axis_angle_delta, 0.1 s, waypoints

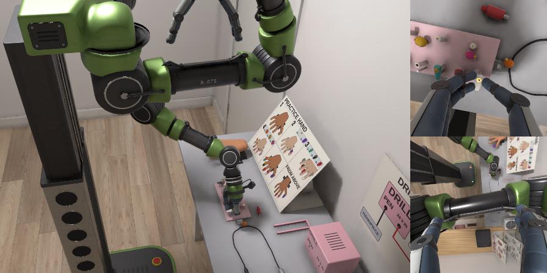R 277 -199 1628, 0 0 -100, 100 0 0, 126, tips 0 -75 146, 12 74 147, -12 74 147. L 440 -57 822, 0 5 -100, 11 -99 -5, 9, tips 0 14 145, 12 -12 147, -12 -12 146. Base. Camera 88 -982 2021, 19 74 -65, 98 -22 3

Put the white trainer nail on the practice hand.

right position: 0.0 0.0 0.1; rotation: -0.39 -0.92 0.03 0.1
left position: 0.0 0.0 1.2; rotation: 0.18 0.69 -0.71 0.7; gripper: 0.0; thumb: 0.0 -0.4 -0.2; index: 0.0 0.5 -0.2; middle: 0.0 0.5 -0.2
base: 0.0 0.0 0.0
